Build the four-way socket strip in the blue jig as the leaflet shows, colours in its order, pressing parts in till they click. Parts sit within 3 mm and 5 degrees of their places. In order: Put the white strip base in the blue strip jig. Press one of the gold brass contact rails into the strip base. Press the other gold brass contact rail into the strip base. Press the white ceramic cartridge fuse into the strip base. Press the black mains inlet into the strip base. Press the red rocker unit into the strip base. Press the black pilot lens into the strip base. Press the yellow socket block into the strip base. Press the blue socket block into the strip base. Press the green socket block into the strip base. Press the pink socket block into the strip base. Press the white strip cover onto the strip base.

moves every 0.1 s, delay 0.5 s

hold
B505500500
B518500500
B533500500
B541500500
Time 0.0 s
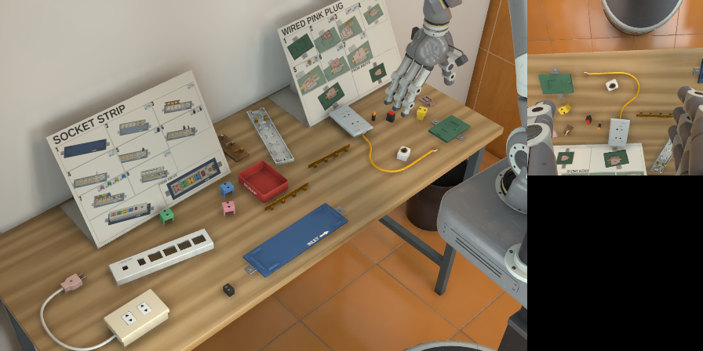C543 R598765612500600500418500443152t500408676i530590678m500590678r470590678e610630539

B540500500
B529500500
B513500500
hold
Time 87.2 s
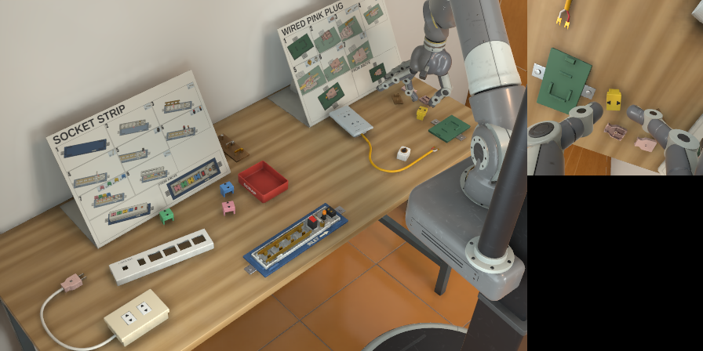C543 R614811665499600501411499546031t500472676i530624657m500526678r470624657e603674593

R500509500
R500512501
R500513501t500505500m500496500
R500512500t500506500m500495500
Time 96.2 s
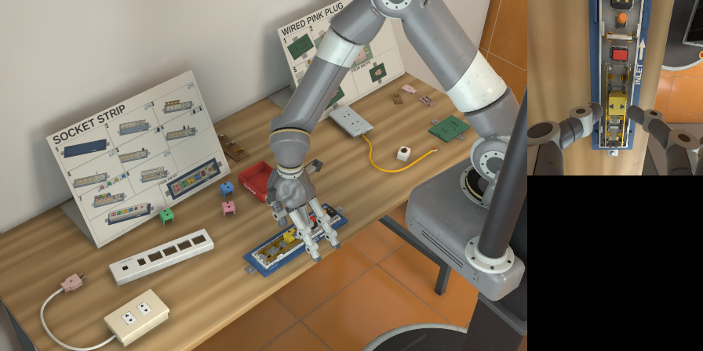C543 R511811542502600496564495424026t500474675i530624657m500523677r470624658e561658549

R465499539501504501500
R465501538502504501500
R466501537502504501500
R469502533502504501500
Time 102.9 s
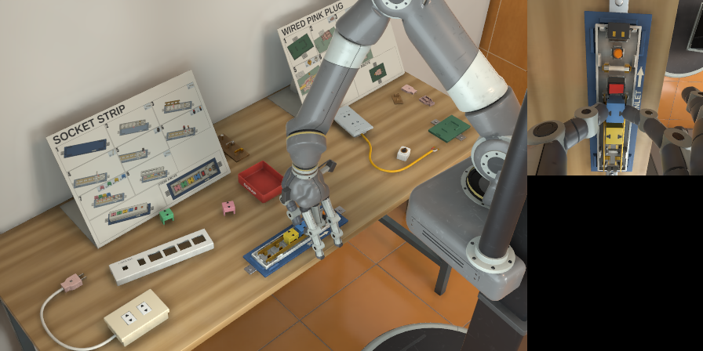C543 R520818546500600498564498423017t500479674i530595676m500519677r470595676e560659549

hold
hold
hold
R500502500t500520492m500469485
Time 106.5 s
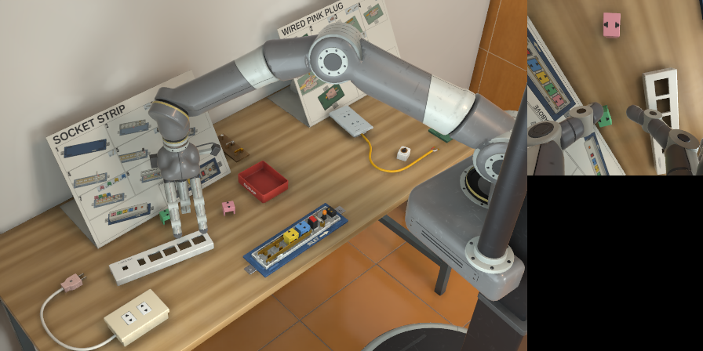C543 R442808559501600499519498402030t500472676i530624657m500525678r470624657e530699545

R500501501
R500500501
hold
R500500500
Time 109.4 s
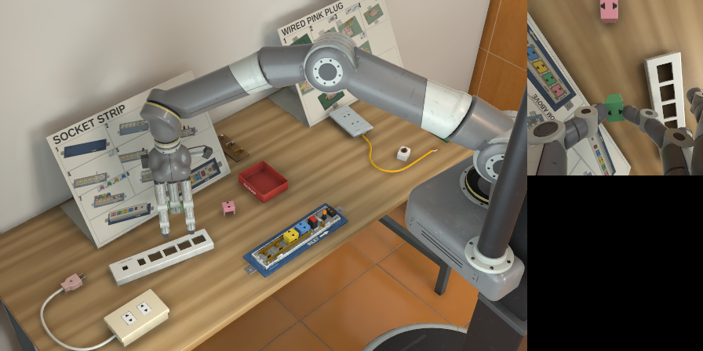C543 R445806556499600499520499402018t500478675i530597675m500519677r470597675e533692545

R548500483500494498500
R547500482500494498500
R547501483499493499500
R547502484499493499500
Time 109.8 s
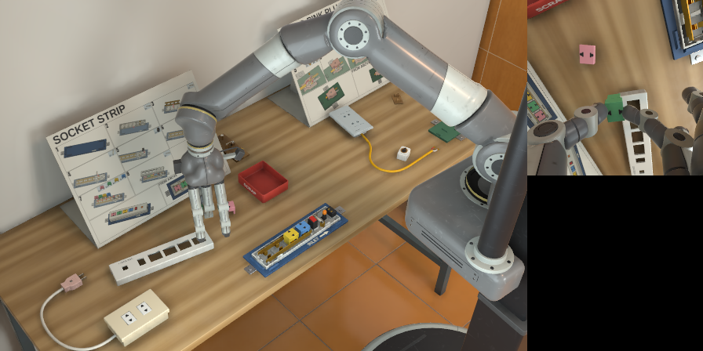C543 R465804549499600499530499404018t500478675i530595676m500519677r470596676e543674545

R543504485499494499500
R537507486499495499500
R527511490500497499500
R518514494500498499500
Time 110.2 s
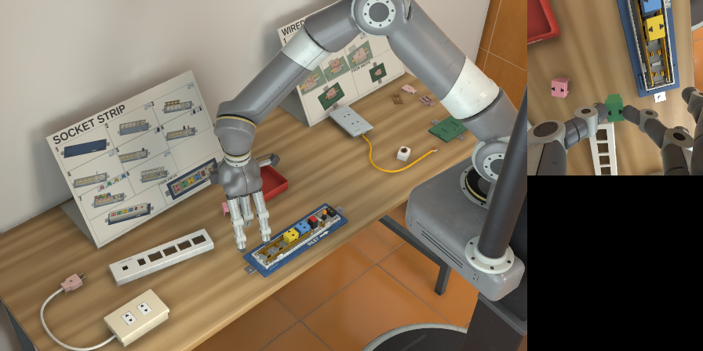C543 R487805541500600498539499408018t500478675i530595676m500519677r470596676e553662543

R509514497
R503512499
R500507500
hold
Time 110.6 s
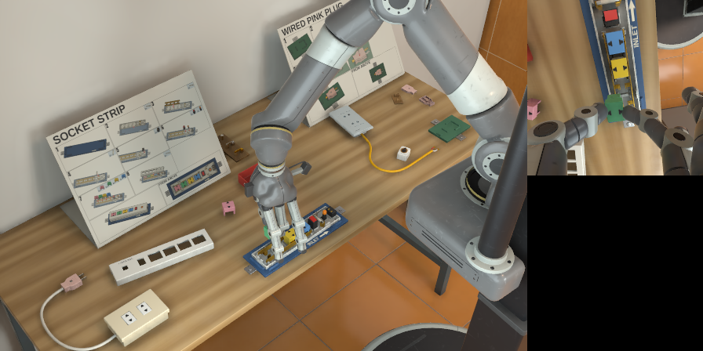C543 R503808535500600498546498411018t500478675i530595676m500519677r470596676e558657541

hold
R501503500501498501500
R500506500502497502500
R500507500501498501500
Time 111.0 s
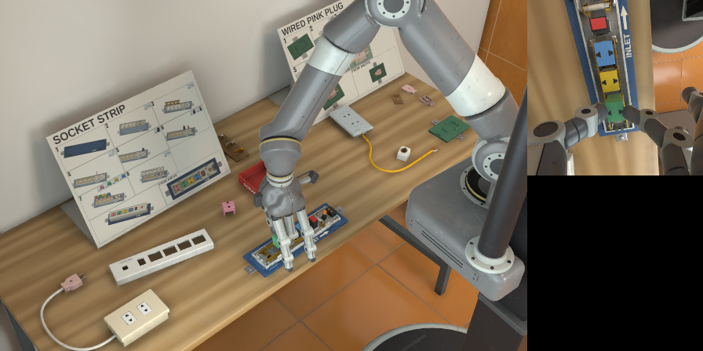C543 R505813534501600498547498412018t500478675i530595676m500519677r470596676e556659541

R500507500e495503496
R500506501
R500505500
R500505500
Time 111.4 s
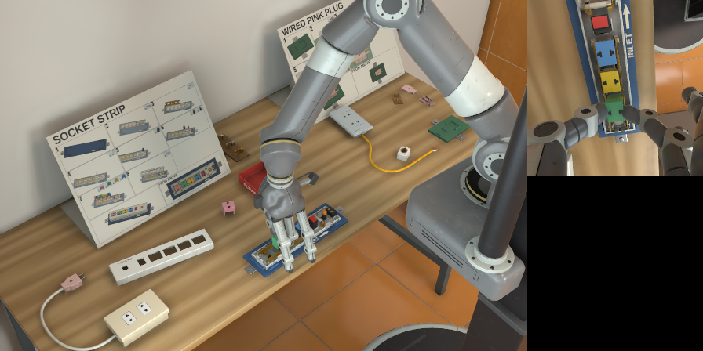C543 R505814534500600499549499413018t500478675i530595676m500519677r470596676e555660540

R500506500
R500509500
R501511500
R501510500
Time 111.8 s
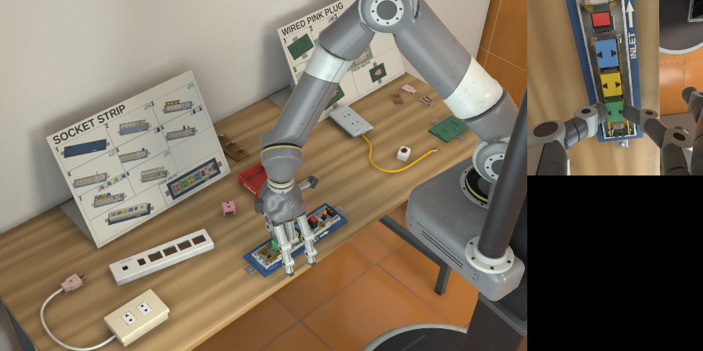C543 R505817534500600499549499413018t500478675i530595676m500519677r470596676e553661539

hold
hold
R501502500
R501496500
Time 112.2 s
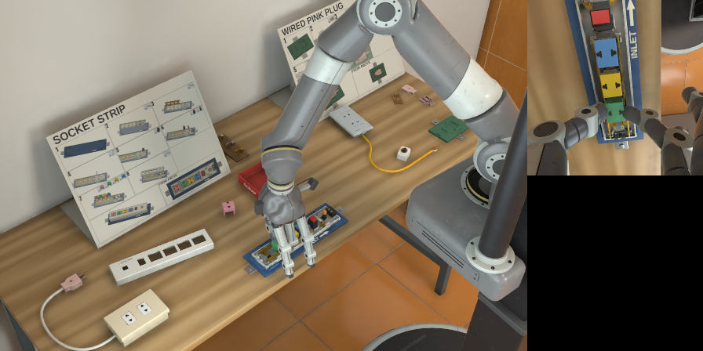C543 R505818534499600499550500413017t500479675i530595676m500520676r470596676e552662539

R501496500
hold
R500498500
hold
hold
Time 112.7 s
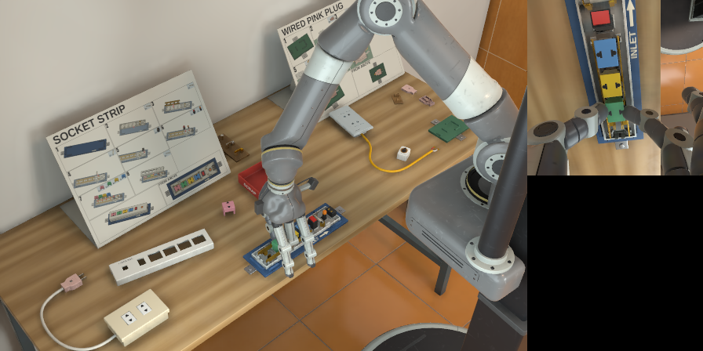C543 R505817534500600499550499413018t500479675i530595676m500520677r470596676e553661539

hold
hold
R500499500
hold
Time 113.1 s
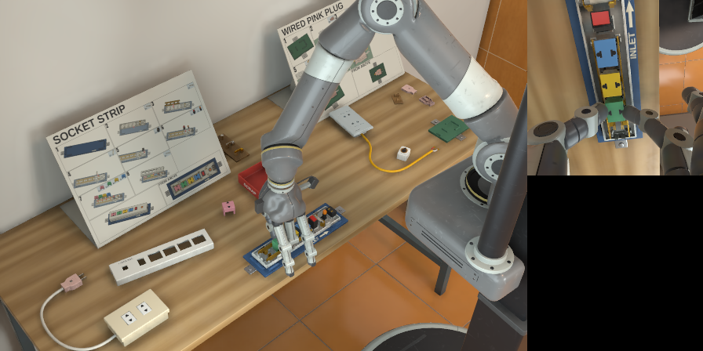C543 R505817534500600499550500413018t500479675i530595676m500520677r470596676e553661539

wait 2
R500502500t500513495m500479492
R500504500t500499500m500499500
R500503500t500498500m500501500
Rt500498500m500502500
Rt500497500m500503500
Rt500495500i500509496m500505500r500508496
Rt500494500i500519490m500506500r500517490
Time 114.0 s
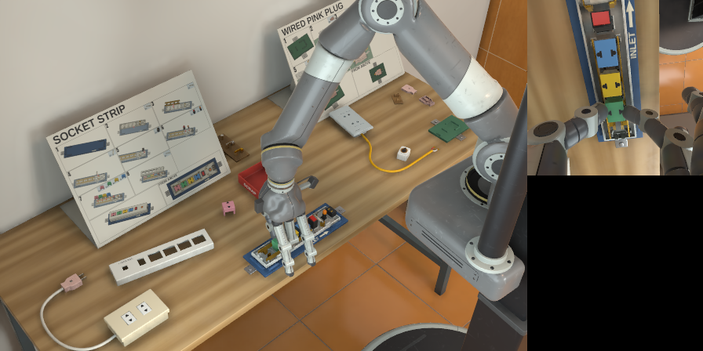C543 R505817534500600499550500413019t500478675i530595676m500520677r470596676e553662540

Ri500520489r500518489
Rt500497501i500516489m500502501r500516489
R500495500i500511491r500514490
R500489501t500502501i500510492m500498501r500512491
R498483503t500507498i500506495m500490497r500505496
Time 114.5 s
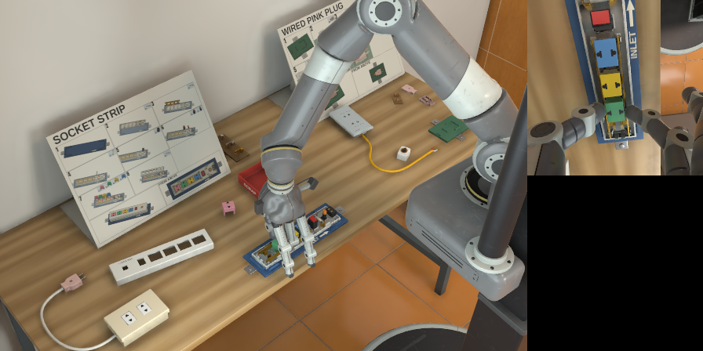C543 R505818534500600499550500413028t500473675i530599674m500525677r470599675e552662539

R494480506500501500500t500502500i500504496m500498500r500503497
R485482515500503500500r500501499
R477487524500505500500r500504496
R470493531500507499500
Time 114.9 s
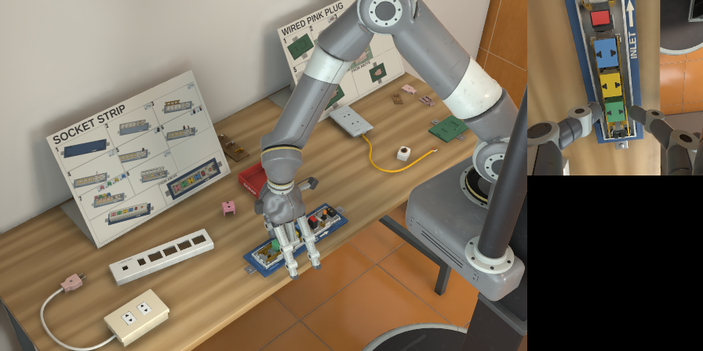C543 R505816534500600499550500413035t500469676i530619662m500528678r470620661e554660539

R466497535500508499500i500501500
R465499535500509500500r500504496
R466501535500509501500
R470502532500509500500
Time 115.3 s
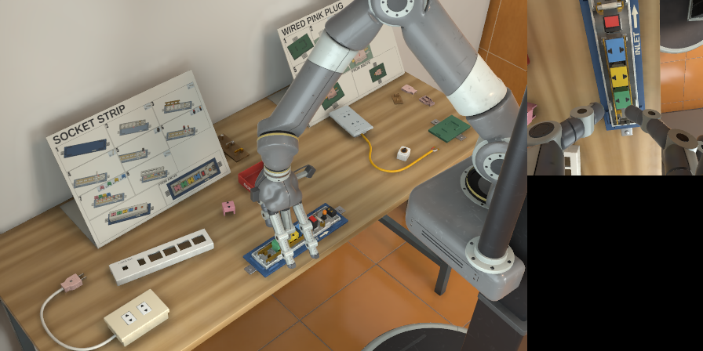C543 R500808539499600500547500412029t500473676i530624657m500525678r470622660e557658542

R474503527500508500500e486519507
R478506521500506501500
R484508516501504501500
R492509510
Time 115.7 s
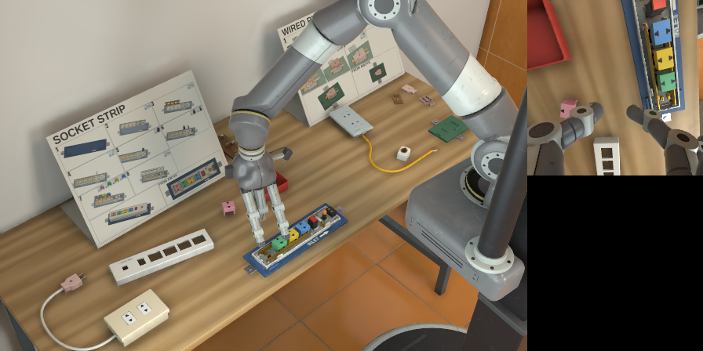C543 R485807554500600499535499406030t500472676i530626656m500526678r470622660e552667550

R497508503
R499505500
hold
hold
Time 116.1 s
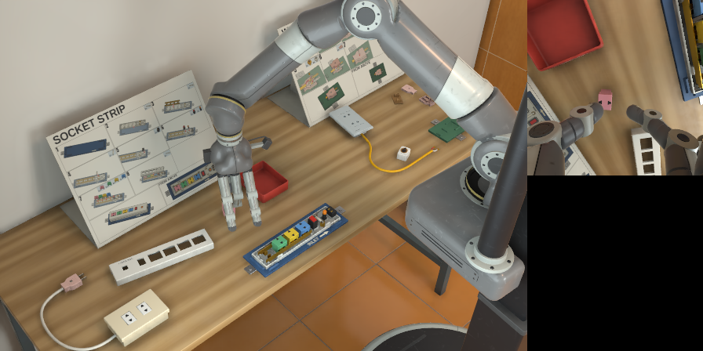C543 R475809565501600498524498403030t500472676i530625657m500526678r470622660e547675553

hold
R501503500500501500500
R501506500
R500509500
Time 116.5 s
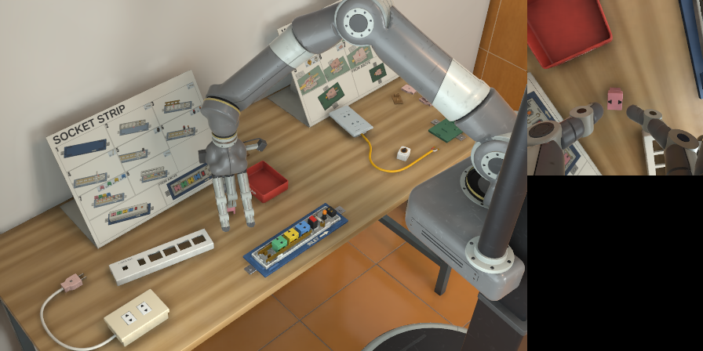C543 R473812567500600499524499403030t500472676i530625657m500526678r470622660e545677554

R500510500
R500511500
R500510500t500504500m500496500r500503497
R501508500t500505500m500495500
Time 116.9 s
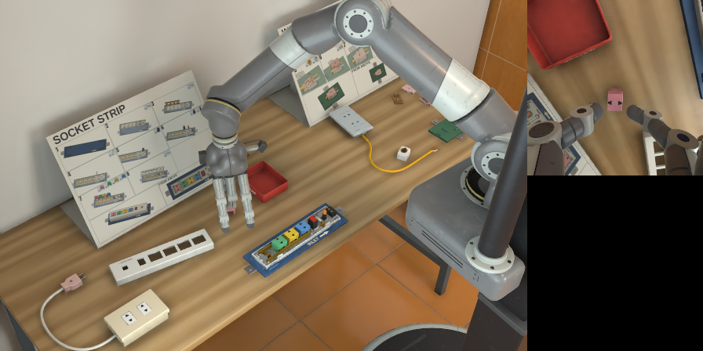C543 R473813567500600499523499403030t500472676i530625657m500526678r470622660e545678554

R501505500t500505500m500495500
Rt500505500m500495500
R500501500t500502500m500499500
Rt500509496i500498502m500485494r500502498
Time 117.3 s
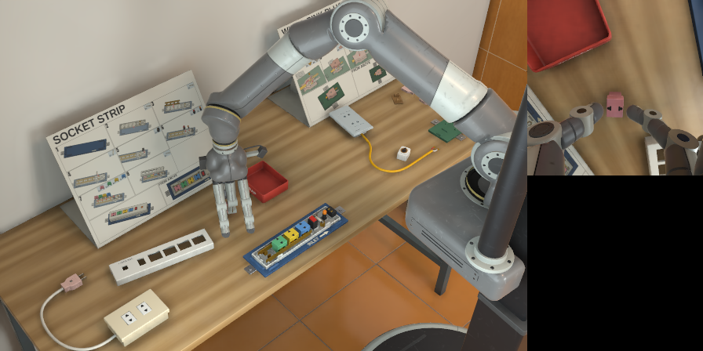C543 R473818567500600499523499403029t500472676i530625657m500525678r470622660e543681554

Rt500519492i500494505m500470486r500499501
Rt500527487i500491508m500459477r500495504
Ri500492507m500460478r500493505
R500498500t500526488i500492506m500460478r500492506
R500494500i500492506r500492506
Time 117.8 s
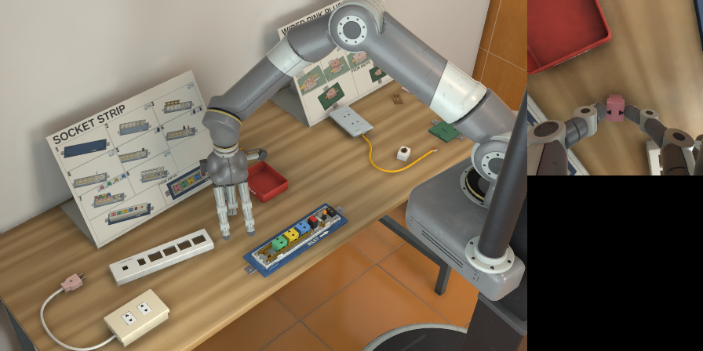C543 R473819567500600499523499403020t500477676i530625657m500521678r470620661e543681554

R500488500i500493505r500492505
R502480498499499500500r500495503
R504475494499497500500
R511475483500493500500r500496502
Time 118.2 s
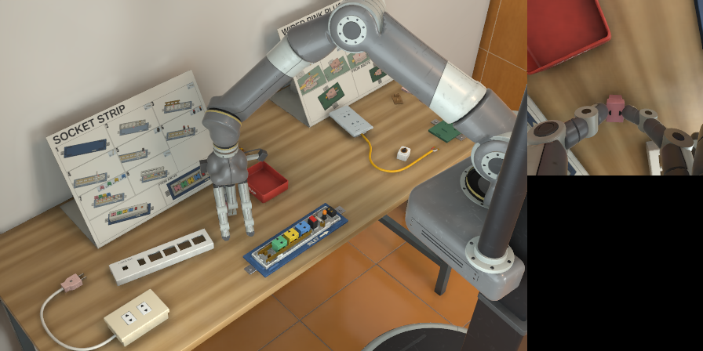C543 R473819567500600499523499403017t500479675i530615665m500519677r470613666e543681554

R518478472500490499500
R524485463500488499500r500495503
R527492458499486499500r500495502
R529497456499485499500
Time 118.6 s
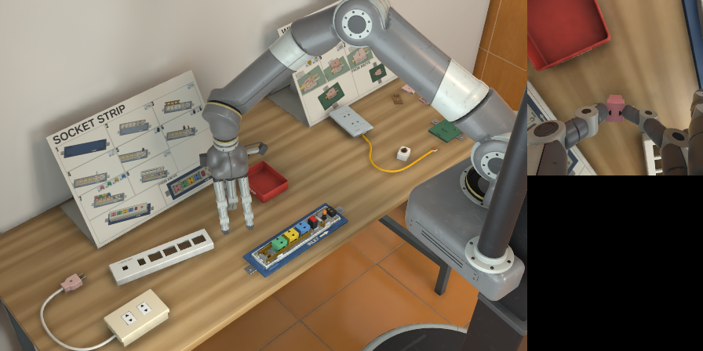C543 R474811566500600499525499403017t500479675i530607671m500519677r470606671e546676554

R528501456499485499500e508484482
R526504460499487499500r500496502
R523507465499488499500
R517512475499491500500
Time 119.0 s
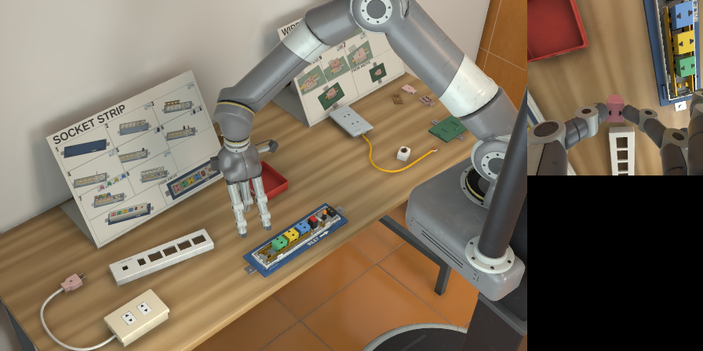C543 R484804550500600499543498410017t500479675i530606671m500519677r470601674e553665548

R511516483499495500500
R505515492
R501511498
R500506500
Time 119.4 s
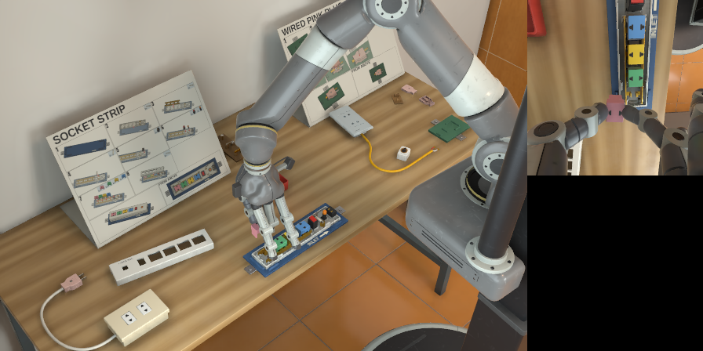C543 R495806532501600498561498421017t500479675i530606671m500519677r470596676e555659541

hold
hold
hold
R500503502501500500500
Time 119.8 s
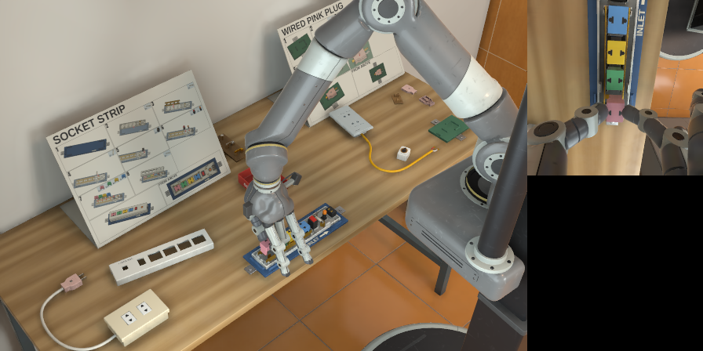C543 R498812528502600497564497423017t500479675i530606671m500519677r470595676e552662540

R500506502501500501500
R500507501
R500507500
R500506500
R500505500
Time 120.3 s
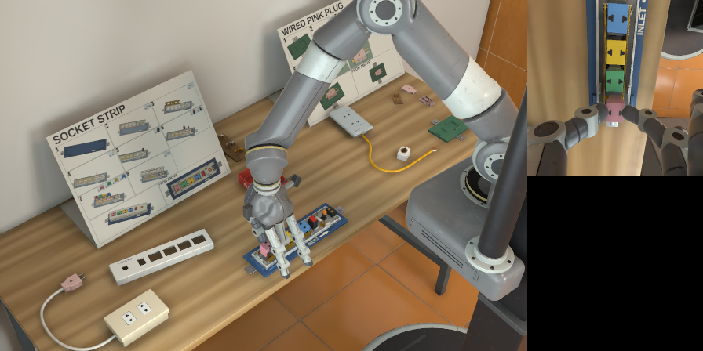C543 R498813528501600497564497423017t500479675i530606671m500519677r470595676e552662540

R500505500
R500507500
R500509500
R501511500
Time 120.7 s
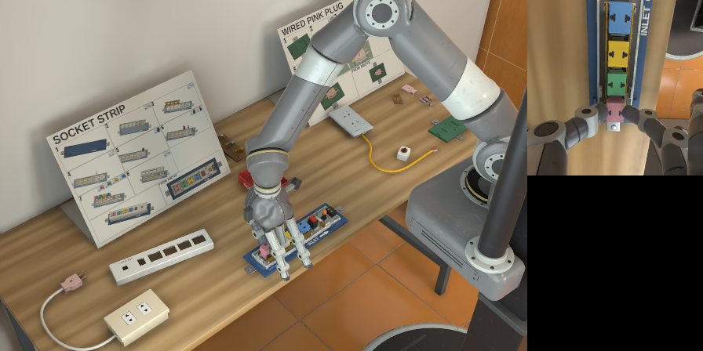C543 R498816528501600498564498423017t500479675i530606671m500519677r470595676e550664540

hold
R501510500
hold
hold
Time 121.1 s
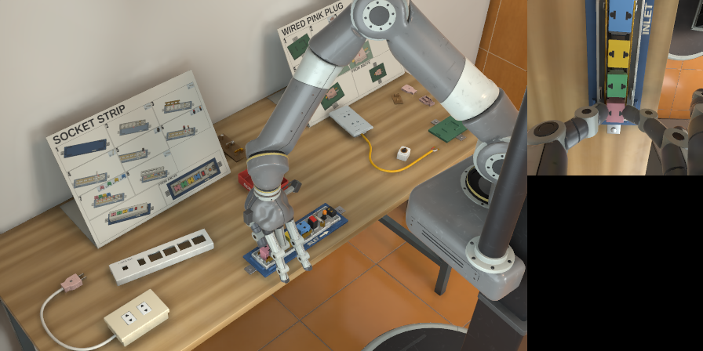C543 R498818528500600498564498423017t500479674i530606671m500519677r470595676e549665540

R501503500
R501496500
R500496500
hold
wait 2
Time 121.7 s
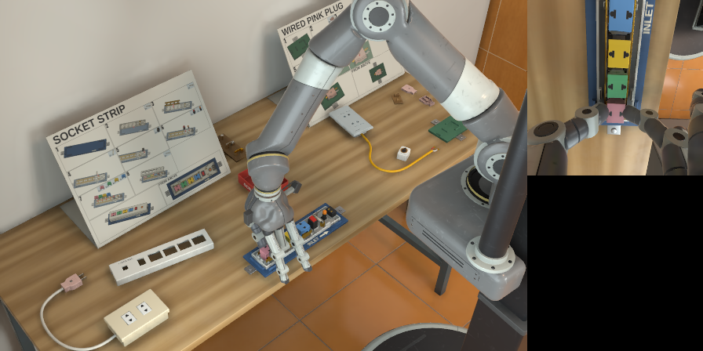C543 R498818528500600498564498423017t500479674i530606671m500519677r470595676e549665540

hold
R501502500t500513495i500501499m500478491
R501504500t500500499i500501500m500499500
R500503500t500499500m500501500
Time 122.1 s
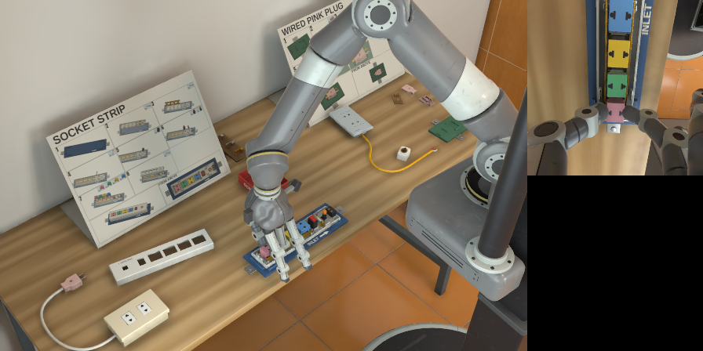C543 R498817528501600498564498423017t500479675i530606671m500519677r470595676e550664540

Rt500497500i500502499m500502500
Rt500497500m500503500
Rt500494500i500505497m500506500r500508496
Rt500493501i500511492m500506500r500517491
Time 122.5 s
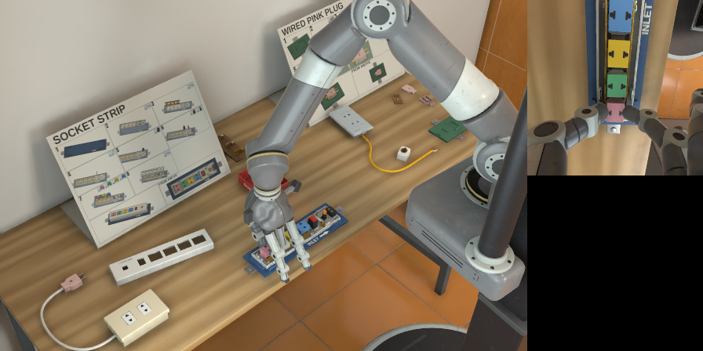C543 R498817528501600498564498423018t500478675i530605672m500520677r470595676e549665540

Rt500495501i500513490r500517490
R500499500r500516489
R500494500i500509492r500512491
R500488500t500495500i500508493m500505500r500512491
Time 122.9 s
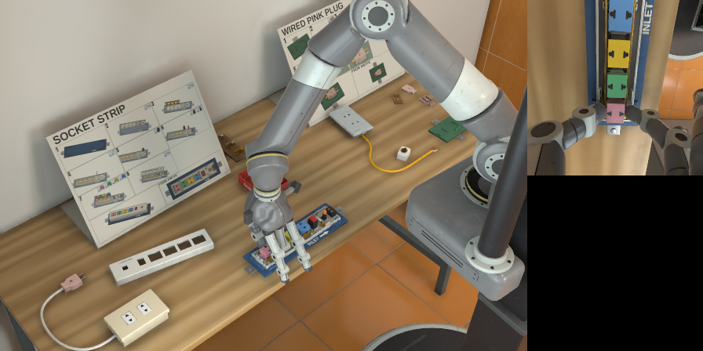C543 R498818528501600498564498423026t500475675i530608671m500524678r470596676e549665540

R496482500t500486500i500508493m500513500r500508493
R488479500t500486500i500505496m500514500
R474483501500502499500t500489500i500505496r500502498
R461489500500504499500i500502498
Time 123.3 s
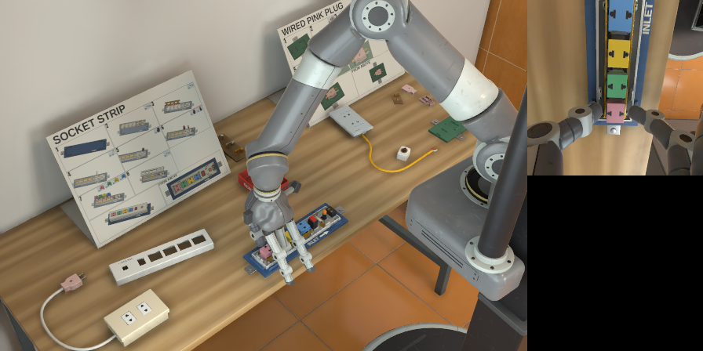C543 R498817528501600498564498423035t500470676i530617663m500528678r470616664e550664540

R452494499500505499500
R448496499500505499500i500502498
R446498500499505500500e475528494
R446500500499505500500
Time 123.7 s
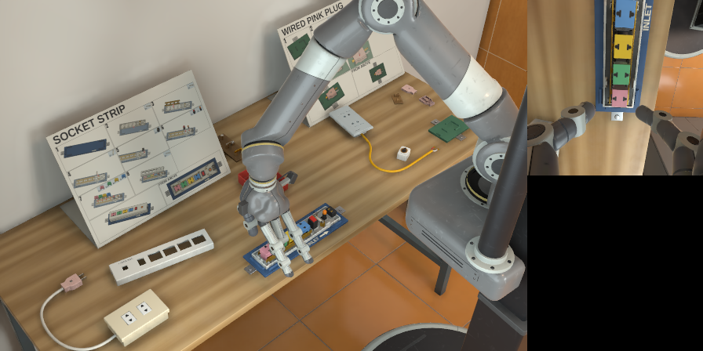C543 R492809528501600498563498423060t500458676i530623658m500541678r470624657e552662540

R447501499500505500500
R448502500500505501500
R451503500500505501500
R456505500499505501500
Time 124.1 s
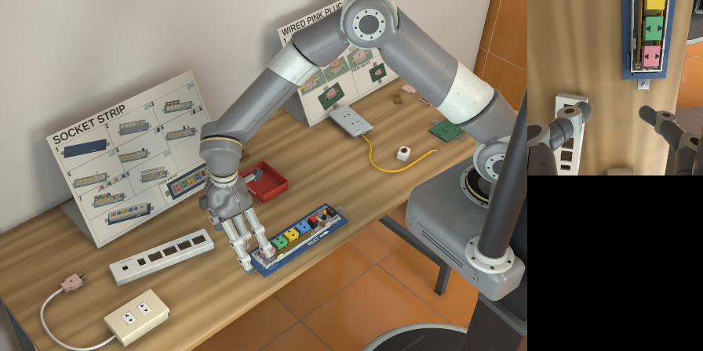C543 R469807528502600497557496418063t500456676i530622659m500543678r470624657e542673539

R465508499500504501500
R474511500500503501500
R486511500
R495510501
